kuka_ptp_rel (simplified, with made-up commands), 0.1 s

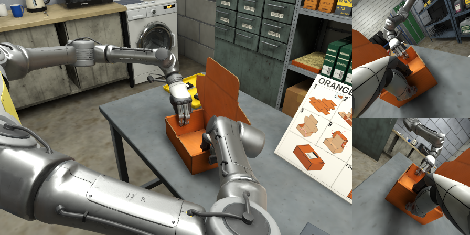R joints 56 60 -63 107 104 -41 -38, 608 -139 49, 5 22 -97, 15 96 22, 4, tips 17 38 134, 25 59 134, 6 58 134, -11 47 60. L joints 62 45 -59 85 118 -62 -63, 646 86 55, -3 -22 -98, 17 96 -22, 14, tips 17 -38 133, 25 -68 135, 8 -68 135, -11 -47 60. Torso joints 673. Base. Camera 155 -675 667, 44 71 -55, 84 -54 -3

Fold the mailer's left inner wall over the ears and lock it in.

R: GRIP(0.0)
R: SET_thumb({thumb_x 0.0, thumb_y 0.0, thumb_z 0.9})
L: PTP_REL {A1 -0.16, A2 -0.27, A3 0.11, A4 -0.51, A5 0.16, A6 -0.33, A7 -0.56}
L: GRIP(0.0)
L: SET_thumb({thumb_x -1.0, thumb_y 0.0, thumb_z 0.0})
